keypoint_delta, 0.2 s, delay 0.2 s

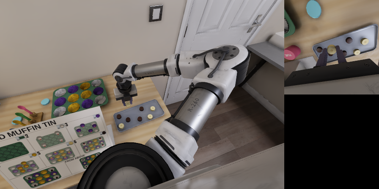R -83 575 389, 1 100 0, 96 -1 28, 28. Base. Head -16 52. Camera 670, 0 79 62, 100 0 0

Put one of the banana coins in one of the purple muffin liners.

R414489511504499502495500499 B500500500
